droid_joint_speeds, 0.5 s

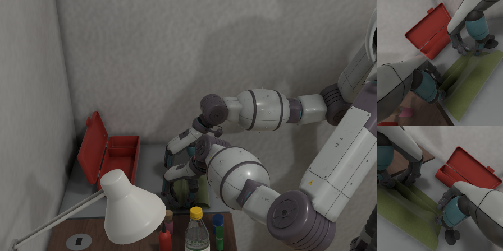R joints 28 14 -34 89 20 -62 6, 672 -5 20, 0 1 -100, 89 46 0, 15, tips 21 41 153, 30 79 155, 6 73 154. L joints 33 39 -55 103 14 -63 56, 615 150 20, 1 0 -100, -100 4 -1, 17, tips 21 -41 153, 30 -86 155, 6 -70 155. Torso joints 569. Base. Camera 69 1449 1043, 32 -82 -47, -94 -35 -4

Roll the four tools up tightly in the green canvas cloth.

[-0.02, 0.02, 0.00, 0.03, 0.00, -0.01, 0.00, 1.00, -0.001, 0.015, 0.000, 0.000, -0.005, 0.000, 0.000, -0.016, 0.000, -0.02, 0.01, 0.00, 0.02, -0.01, -0.01, 0.01, 0.96, 0.001, -0.015, 0.000, 0.001, -0.003, 0.001, 0.000, 0.016, 0.000, 0.000, 0.000, 0.000, 0.000]
